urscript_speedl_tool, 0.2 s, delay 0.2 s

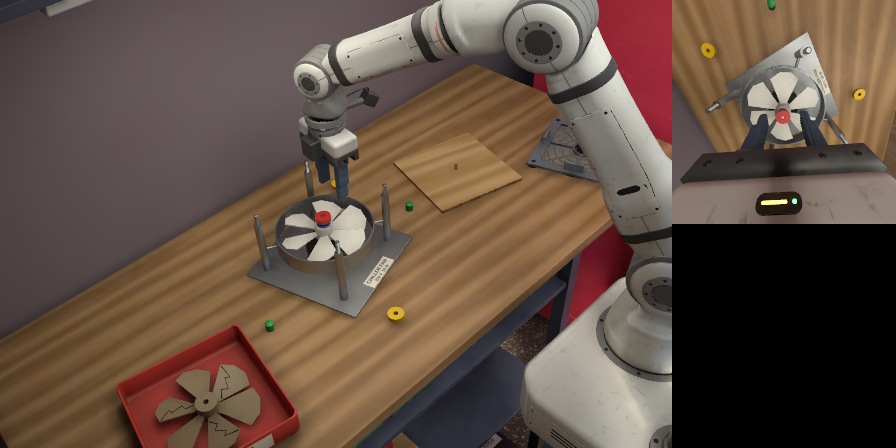R -76 769 971, -1 100 0, 58 1 -82, 46. Camera 941, -6 66 74, 100 9 0

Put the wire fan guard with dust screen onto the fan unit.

speedl(in_tool([0.215, 0.088, -0.002, 0.00, -0.01, -0.98]), a=5)
rq_move(149)
